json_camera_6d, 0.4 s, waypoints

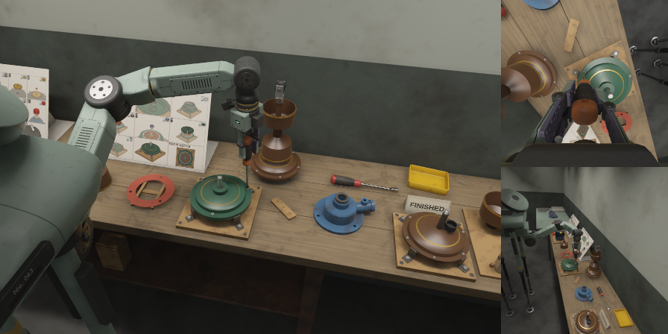R -11 -52 1154, -1 76 65, -61 51 -60, 31. Base. Camera 934, 1 -76 -65
{"arm": {"position": [-0.011, -0.052, 1.154], "rotation": [0.791, 0.403, -0.460, -0.612, 0.513, -0.602], "gripper": 0.031}, "base": [0.000, 0.000, 0.000]}

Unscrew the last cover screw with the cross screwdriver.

{"arm": {"position": [-0.011, -0.056, 1.152], "rotation": [0.408, 0.597, -0.691, -0.913, 0.260, -0.315], "gripper": 0.021}, "base": [0.000, 0.000, 0.000]}
